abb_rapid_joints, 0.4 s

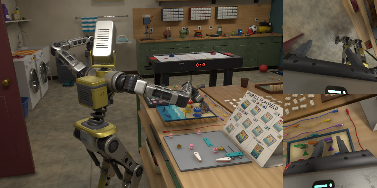R joints 60 51 -64 83 -150 75 75, 601 -416 106, 53 -44 -73, -65 -76 -1, 43. L joints 21 124 -7 104 125 -97 8, 294 448 359, 0 0 -100, 0 -100 0, 110. Torso joints 365. Base. Camera -912 -1145 748, 71 63 -32, 65 -76 -3
T_ROB_R: MoveAbsJ [60.0,51.1,-63.9,83.4,-149.8,74.9,74.6], vmax, fine, tool0;
T_ROB_R: g_MoveTo 42.7;
T_ROB_L: MoveAbsJ [20.8,124.3,-6.9,103.9,125.3,-97.2,7.6], vmax, fine, tool0;
T_ROB_L: g_MoveTo 110.0;
Set_torso [364.7];
Set_base [0.0,0.0,0.0];

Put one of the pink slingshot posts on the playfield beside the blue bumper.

T_ROB_R: MoveAbsJ [57.1,65.3,-58.8,95.2,-131.0,80.2,68.5], vmax, fine, tool0;
T_ROB_R: g_MoveTo 38.7;
T_ROB_L: MoveAbsJ [20.8,124.2,-6.9,103.8,125.2,-97.2,7.6], vmax, fine, tool0;
